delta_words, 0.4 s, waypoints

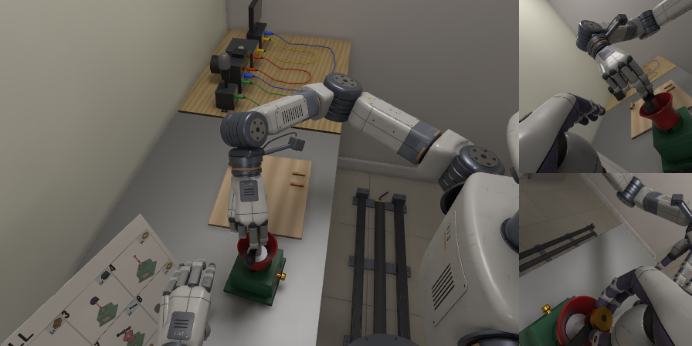R -6 648 449, 0 100 1, 8 1 -100, 25, tips 15 27 125, 24 67 126, 6 66 126, -10 40 66, -22 39 59. L -97 631 291, 3 82 57, -5 58 -82, 96, tips 15 12 123, 21 -106 124, 4 -106 125, -13 -107 122, -28 -104 102. Base. Camera 835, 0 72 69, 100 0 0

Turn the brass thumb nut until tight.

R right 1 down 1 near 1 cw 47 close 19t502521493i499488497m500490495r500500498l501500498 L right 0 B500500500
